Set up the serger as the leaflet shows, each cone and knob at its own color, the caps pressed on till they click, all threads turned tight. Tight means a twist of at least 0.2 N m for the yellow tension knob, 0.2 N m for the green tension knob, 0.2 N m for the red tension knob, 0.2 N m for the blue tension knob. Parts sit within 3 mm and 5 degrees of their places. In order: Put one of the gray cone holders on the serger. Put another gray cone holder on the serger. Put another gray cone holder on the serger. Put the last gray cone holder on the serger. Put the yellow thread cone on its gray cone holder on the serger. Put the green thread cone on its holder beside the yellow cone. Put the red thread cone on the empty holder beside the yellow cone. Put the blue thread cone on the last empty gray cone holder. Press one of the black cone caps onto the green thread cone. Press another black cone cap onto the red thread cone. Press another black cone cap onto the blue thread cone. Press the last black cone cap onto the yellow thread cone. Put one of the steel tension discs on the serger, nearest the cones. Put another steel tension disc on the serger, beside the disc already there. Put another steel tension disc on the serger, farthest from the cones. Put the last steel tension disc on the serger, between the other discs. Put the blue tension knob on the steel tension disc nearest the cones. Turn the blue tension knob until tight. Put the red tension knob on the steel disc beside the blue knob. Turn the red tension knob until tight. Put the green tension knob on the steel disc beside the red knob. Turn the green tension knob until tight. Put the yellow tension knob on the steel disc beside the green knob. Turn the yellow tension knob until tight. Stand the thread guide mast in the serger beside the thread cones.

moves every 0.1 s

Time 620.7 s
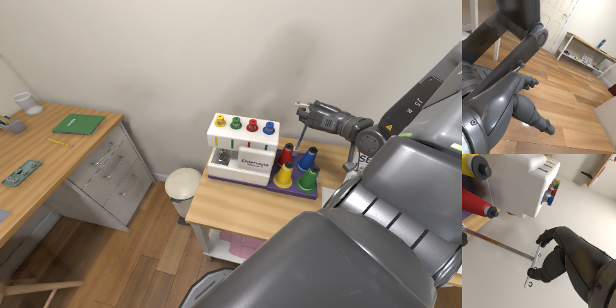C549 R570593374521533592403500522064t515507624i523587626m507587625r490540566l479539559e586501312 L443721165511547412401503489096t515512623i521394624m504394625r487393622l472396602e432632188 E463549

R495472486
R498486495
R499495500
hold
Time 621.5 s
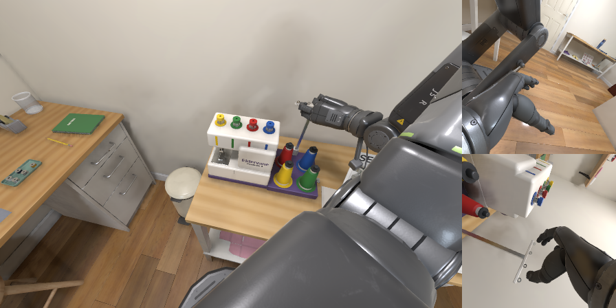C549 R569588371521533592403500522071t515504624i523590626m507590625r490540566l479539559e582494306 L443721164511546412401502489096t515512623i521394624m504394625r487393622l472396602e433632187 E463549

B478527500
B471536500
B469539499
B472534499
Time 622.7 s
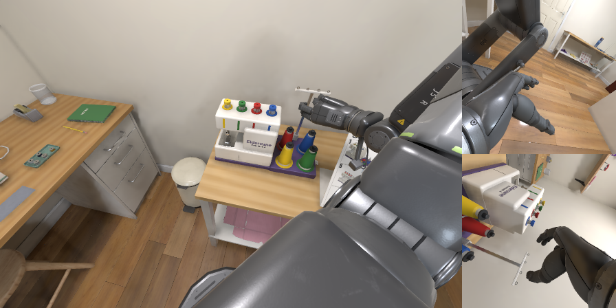C549 R569587372521533592403500522071t515504624i523590626m507590625r490540566l479539559e582494307 L443721165511547412401503489096t515512623i521394624m504394625r487393622l472396602e433632188 E463549

hold
hold
hold
hold
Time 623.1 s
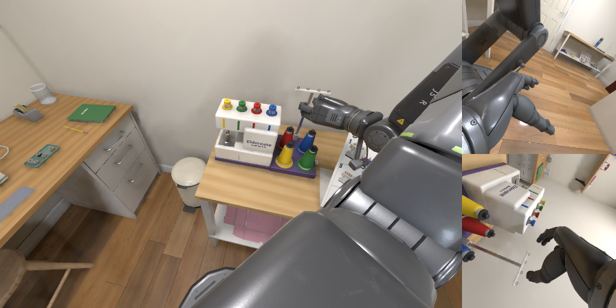C549 R569588372521533592403500522071t515504624i523590626m507590625r490540566l479539559e582494307 L443721165511547412401503489096t515512623i521394624m504394625r487393622l472396602e433632187 E463549

hold
hold
hold
hold
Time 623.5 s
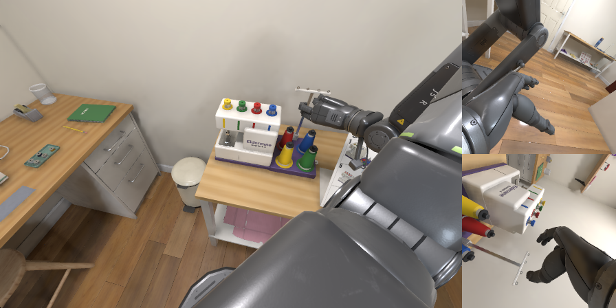C549 R569588372521533592403500522071t515504624i523590626m507590625r490540566l479539559e582494307 L443721165511547412401503489096t515512623i521394624m504394625r487393622l472396602e433632187 E463549

hold
hold
hold
hold
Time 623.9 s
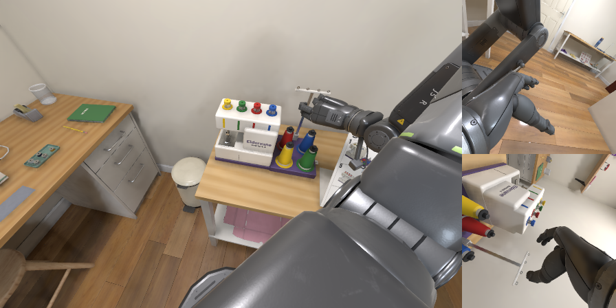C549 R569588372521533592403500522071t515504624i523590626m507590625r490540566l479539559e582494307 L443721165511547412401503489096t515512623i521394624m504394625r487393622l472396602e433632187 E463549

hold
hold
hold
hold
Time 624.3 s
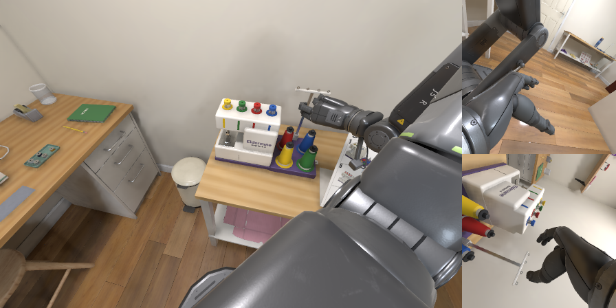C549 R569588372521533592403500522071t515504624i523590626m507590625r490540566l479539559e582494307 L443721165511547412401503489096t515512623i521394624m504394625r487393622l472396602e433632187 E463549

done
